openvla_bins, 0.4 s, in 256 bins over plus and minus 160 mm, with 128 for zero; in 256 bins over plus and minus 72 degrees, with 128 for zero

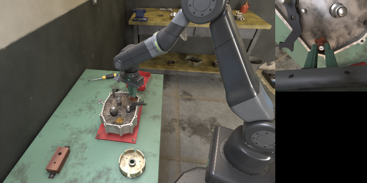R -26 14 854, 2 77 63, -80 -37 47, 14. Camera 676, -1 -77 -64

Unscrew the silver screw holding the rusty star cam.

129 129 128 130 191 179 32
